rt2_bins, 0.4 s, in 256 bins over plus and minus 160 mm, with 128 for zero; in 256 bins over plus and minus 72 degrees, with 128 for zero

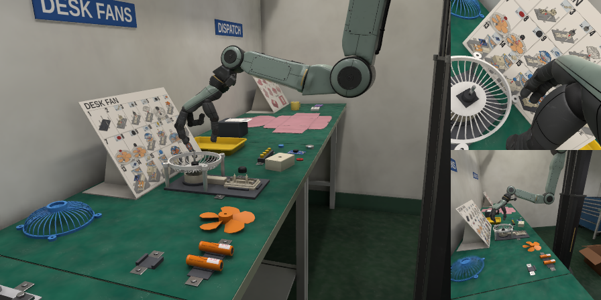R 578 9 922, 0 0 -100, 95 31 0, 67, tips 19 13 149, 31 98 150, 8 99 150, -14 48 80. Base. Camera 88 969 1156, 38 -89 -25, -93 -37 -6

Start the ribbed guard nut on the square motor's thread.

0 139 86 122 129 128 156 129 129 134 127 128 123 127 128 125 127 128 128 128 128 128 128
